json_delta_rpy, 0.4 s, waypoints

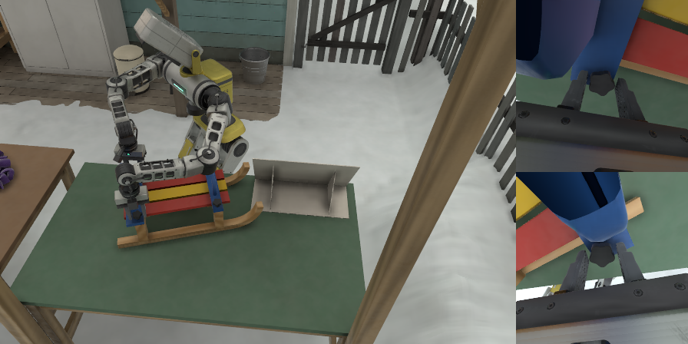R 434 142 167, 0 0 -100, 75 -66 0, 41. L 539 362 164, 0 0 -100, -92 40 0, 41. Base. Camera 824 1370 1318, -47 -54 -69, -77 64 2

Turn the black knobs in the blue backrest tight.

{"right": {"position": {"x": 0.0, "y": 0.1, "z": 0.0}, "rotation": {"roll": 0.0, "pitch": 0.0, "yaw": 29.3}, "grip": 0.26}, "left": {"position": {"x": 0.0, "y": -0.1, "z": 1.0}, "rotation": {"roll": -0.3, "pitch": 0.0, "yaw": 52.8}, "grip": 0.43}}
